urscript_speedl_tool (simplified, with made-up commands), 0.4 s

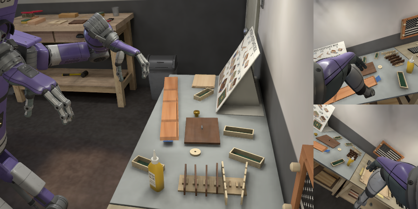R -292 348 651, 0 100 0, 98 0 -22, 96, tips 15 -12 123, 21 106 124, 4 106 125, -13 107 122. L -111 397 993, 8 94 -32, -99 10 3, 67, tips 15 -6 124, 21 -87 125, 4 -88 125, -12 -88 122. Base. Camera 1507, -3 46 89, 100 6 0

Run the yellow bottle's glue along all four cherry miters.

right: speedl(in_tool([0.000, 0.000, 0.000, 0.00, 0.00, 0.00]), a=5)
right: rq_move(0)
right: set_thumb([0.000, 0.000, 0.000])
right: set_index([0.000, 0.000, 0.000])
right: set_middle([0.000, 0.000, 0.000])
right: set_ring([0.000, 0.000, 0.000])
left: speedl(in_tool([0.103, -0.016, 0.129, 0.24, 0.56, -0.29]), a=5)
left: rq_move(141)
left: set_thumb([0.002, -0.046, -0.004])
left: set_index([0.000, 0.023, -0.001])
left: set_middle([0.000, 0.009, -0.002])
left: set_ring([0.000, 0.002, 0.000])
set_base([0.000, 0.000, 0.000])
